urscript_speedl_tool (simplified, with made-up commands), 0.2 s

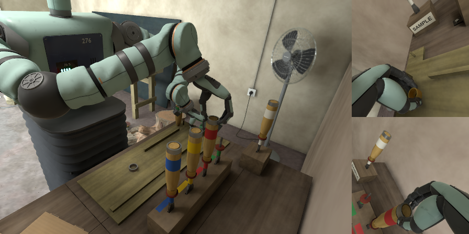R 106 241 437, 0 100 -2, 94 -1 -33, 23, tips 13 21 104, 20 58 105, 5 56 105. L 116 477 738, 0 100 0, -100 0 0, 16, tips 12 -26 104, 20 -54 105, 6 -55 105. Base. Camera 491, 2 48 88, 100 -5 0

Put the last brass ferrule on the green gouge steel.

right: speedl(in_tool([0.002, -0.003, 0.043, 0.00, -0.02, 0.00]), a=5)
right: rq_move(231)
right: set_thumb([0.000, 0.018, -0.013])
right: set_index([-0.001, -0.010, -0.005])
right: set_middle([0.000, -0.008, -0.005])
left: speedl(in_tool([-0.001, 0.002, -0.002, 0.00, 0.00, 0.00]), a=5)
left: rq_move(251)
left: set_thumb([0.000, 0.000, 0.000])
left: set_index([0.000, 0.000, 0.000])
left: set_middle([0.000, 0.000, 0.000])
set_base([0.000, 0.000, 0.00])
